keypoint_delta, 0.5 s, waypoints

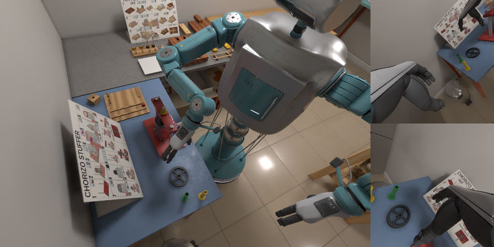R 38 643 291, 0 100 0, -74 0 -68, 96, tips 15 -12 123, 21 105 125, 4 106 126. L 365 539 66, 0 100 0, 94 0 35, 52, tips 15 -13 124, 21 -80 125, 4 -80 125. Base. Camera 840, 8 83 55, 99 -10 0

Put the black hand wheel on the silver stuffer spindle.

R516647456495501504506500494t500500500i500502500m500500500 L500500500504500502496500499t500500500i500499500m500499500 B500500500
